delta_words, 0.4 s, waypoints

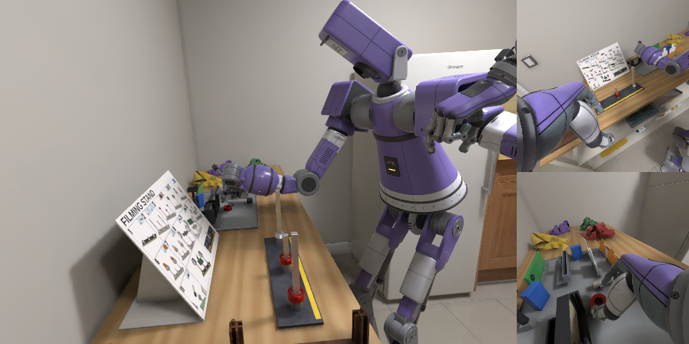R -162 417 1183, -48 81 34, 58 0 82, 30, tips 15 16 124, 15 78 125, 7 44 74, -10 40 66. L 381 120 569, 1 97 25, 100 0 -6, 29, tips 15 -16 124, 15 -78 125, 7 -43 74, -10 -40 66. Base. Camera 1283, -2 25 97, 100 6 0

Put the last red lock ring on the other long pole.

R left 6 down 29 away 10 cw 3 tipright 1 close 1t500500500m500500500r500500500 L right 0 open 1t499501500i500500500m500500500r500500499
